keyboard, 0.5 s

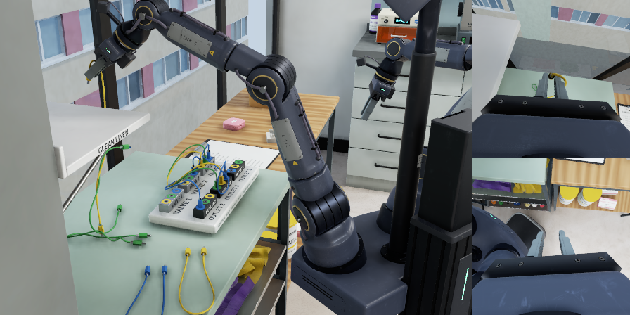R 403 576 1654, -37 93 6, 17 0 99, 30. L -353 350 1323, -72 66 21, 27 0 96, 12. Base. Camera 788, 0 40 92, 100 1 0

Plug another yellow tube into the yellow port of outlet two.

L> d1 r2 w1 x12
